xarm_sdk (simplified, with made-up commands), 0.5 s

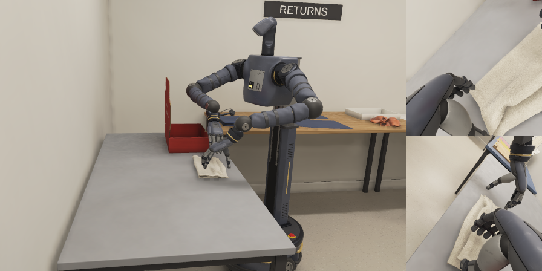R 448 152 67, 0 0 -100, 34 94 0, 54, tips 15 12 124, 21 81 125, 4 82 125, -13 82 122, -27 84 109. L 569 341 59, 0 0 -100, -85 52 0, 89, tips 15 5 125, 21 -98 125, 4 -99 125, -13 -99 122, -28 -97 106. Base. Camera 1382 1616 586, -48 -84 -25, -87 49 3
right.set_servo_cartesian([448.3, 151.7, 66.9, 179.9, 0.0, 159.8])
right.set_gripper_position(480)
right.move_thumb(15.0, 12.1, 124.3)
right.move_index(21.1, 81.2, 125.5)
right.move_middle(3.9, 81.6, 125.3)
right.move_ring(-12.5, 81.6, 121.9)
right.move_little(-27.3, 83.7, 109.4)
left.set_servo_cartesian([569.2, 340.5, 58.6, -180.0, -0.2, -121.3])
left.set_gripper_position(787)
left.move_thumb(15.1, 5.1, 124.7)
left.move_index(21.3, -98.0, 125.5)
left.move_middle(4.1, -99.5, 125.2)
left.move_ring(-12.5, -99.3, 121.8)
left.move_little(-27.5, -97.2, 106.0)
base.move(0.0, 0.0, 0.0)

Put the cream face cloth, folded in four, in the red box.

right.set_servo_cartesian([464.1, 174.0, 63.4, 180.0, 0.0, 159.0])
right.set_gripper_position(484)
right.move_thumb(15.0, 11.6, 124.5)
right.move_index(21.2, 81.8, 125.7)
right.move_middle(3.9, 81.3, 124.8)
right.move_ring(-12.6, 81.2, 121.6)
right.move_little(-27.2, 83.7, 109.4)
left.set_servo_cartesian([582.9, 308.7, 61.2, -180.0, -0.2, -142.2])
left.set_gripper_position(514)
left.move_thumb(15.2, -10.8, 124.6)
left.move_index(21.3, -81.8, 125.4)
left.move_middle(4.1, -83.4, 125.2)
left.move_ring(-12.5, -83.7, 121.8)
left.move_little(-27.5, -83.8, 109.4)
base.move(-0.2, 0.0, 0.0)
